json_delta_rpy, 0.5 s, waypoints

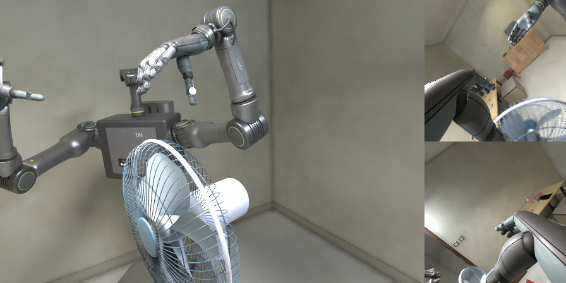R 705 50 1405, 6 98 -16, 100 -5 4, 114, tips 18 -13 147, 25 124 148, 5 125 149, -15 125 145, -33 123 122. L 615 428 1394, 38 -5 -92, -69 64 -32, 114, tips 17 11 147, 25 -123 149, 4 -123 149, -15 -123 145, -34 -122 123. Camera 1268 730 1460, -92 -28 -26, -27 96 -7

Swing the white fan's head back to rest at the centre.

{"right": {"position": {"x": 0.2, "y": 0.2, "z": -0.1}}, "left": {"position": {"x": -10.1, "y": -1.7, "z": 7.4}, "rotation": {"roll": 0.0, "pitch": 0.2, "yaw": 0.0}, "thumb": {"thumb_x": 0.2, "thumb_y": -1.0, "thumb_z": 0.2}, "index": {"index_x": 0.1, "index_y": -0.8, "index_z": -0.4}, "middle": {"middle_x": 0.0, "middle_y": -0.4, "middle_z": -0.1}, "ring": {"ring_x": 0.1, "ring_y": 0.6, "ring_z": 0.0}, "little": {"little_x": 0.1, "little_y": -0.1, "little_z": 0.0}}}
